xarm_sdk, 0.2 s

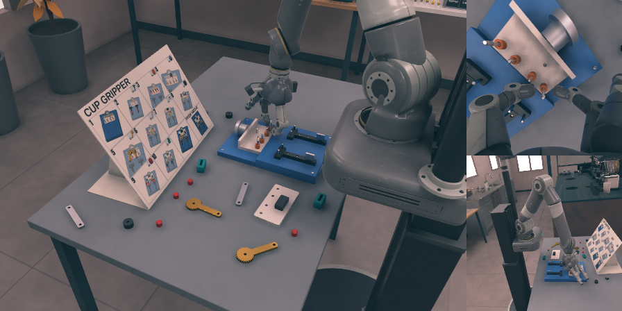R 395 -191 41, 5 9 -99, 69 -72 -3, 31, tips 0 -28 158, 30 124 158, 0 26 160, -30 124 157. Base. Camera 62 821 750, 33 -72 -61, -91 -42 0
arm.set_servo_cartesian([395.3, -190.8, 40.6, -178.4, -5.6, 43.6])
arm.set_gripper_position(173)
arm.move_thumb(0.0, -28.2, 157.7)
arm.move_index(30.3, 123.9, 157.6)
arm.move_middle(0.0, 26.1, 160.3)
arm.move_ring(-30.3, 123.7, 157.4)
base.move(0.0, 0.0, 0.0)

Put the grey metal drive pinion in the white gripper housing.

arm.set_servo_cartesian([394.9, -191.0, 41.1, -178.4, -5.6, 43.6])
arm.set_gripper_position(174)
arm.move_thumb(0.0, -29.0, 158.4)
arm.move_index(30.3, 124.8, 156.7)
arm.move_middle(0.0, 26.3, 160.2)
arm.move_ring(-30.3, 124.4, 156.7)
